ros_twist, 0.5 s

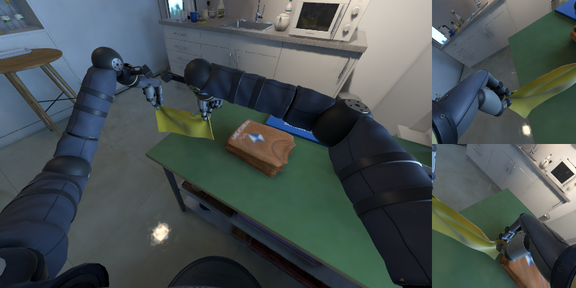R 599 112 159, 3 7 -100, 99 -15 2, 0, tips 16 30 124, 23 44 123, 6 42 123, -10 43 56, -22 42 51. L 637 313 160, 1 -7 -100, -98 20 -2, 0, tips 18 -33 123, 23 -46 124, 5 -41 122, -10 -42 56, -22 -42 51. Base. Camera 130 11 501, 68 9 -72, 14 -99 0

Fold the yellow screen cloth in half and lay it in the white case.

right_twist: {linear: {x: 0.000, y: 0.000, z: 0.086}, angular: {x: 0.00, y: 0.00, z: 0.00}}
right_gripper: {position: 0.000}
right_thumb: {thumb_x: 0.000, thumb_y: 0.000, thumb_z: 0.000}
right_index: {index_x: 0.000, index_y: 0.000, index_z: 0.000}
right_middle: {middle_x: 0.000, middle_y: 0.000, middle_z: 0.000}
right_ring: {ring_x: 0.000, ring_y: 0.000, ring_z: 0.000}
right_little: {little_x: 0.000, little_y: 0.000, little_z: 0.000}
left_twist: {linear: {x: 0.000, y: 0.001, z: 0.085}, angular: {x: 0.00, y: 0.00, z: 0.00}}
left_gripper: {position: 0.000}
left_thumb: {thumb_x: 0.000, thumb_y: 0.000, thumb_z: 0.000}
left_index: {index_x: 0.000, index_y: 0.000, index_z: 0.000}
left_middle: {middle_x: 0.000, middle_y: 0.000, middle_z: 0.000}
left_ring: {ring_x: 0.000, ring_y: 0.000, ring_z: 0.000}
left_little: {little_x: 0.000, little_y: 0.000, little_z: 0.000}
cmd_vel: {linear: {x: 0.000, y: 0.000}, angular: {z: 0.000}}
